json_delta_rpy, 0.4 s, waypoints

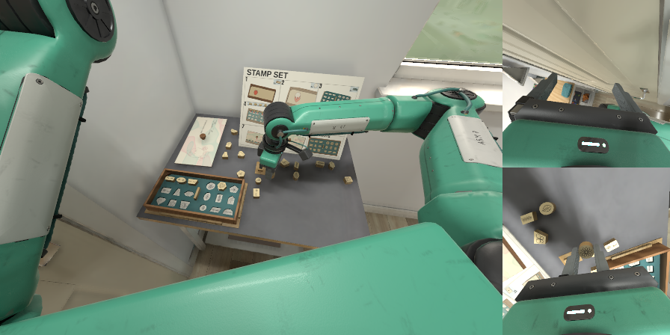R 463 -157 73, -1 1 -100, -82 58 1, 28. L 238 294 767, -38 76 -52, 68 -15 -72, 110. Base. Head -12 52. Camera 128 -18 559, 60 -13 -79, -21 -98 0

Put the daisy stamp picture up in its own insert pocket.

{"right": {"position": {"x": 15.4, "y": 121.9, "z": 0.3}, "rotation": {"roll": -0.2, "pitch": -0.1, "yaw": -25.2}, "grip": 0.20}, "left": {"position": {"x": -0.1, "y": 0.4, "z": 0.0}, "rotation": {"roll": -0.1, "pitch": 0.0, "yaw": 0.0}}, "base": {"forward": 0.0, "left": 0.1, "turn_left": 0.0}}
